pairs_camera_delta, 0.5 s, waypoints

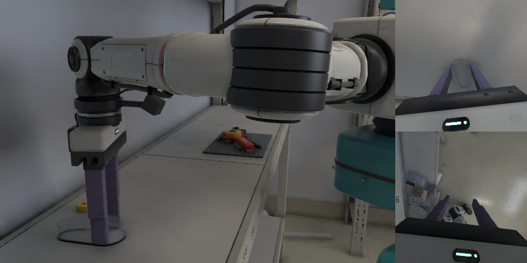R 593 -83 1233, 0 97 23, 97 6 -25, 71. L -144 147 601, 0 97 23, -4 23 -97, 57. Base. Camera 303, 0 -97 -23

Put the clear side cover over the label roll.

L: position x=+6 y=-54 z=+3 rotation rx=+0.1 ry=+4.3 rz=+0.7 grip=-10 | base forward=+0 left=+0 turn_left=+0.0
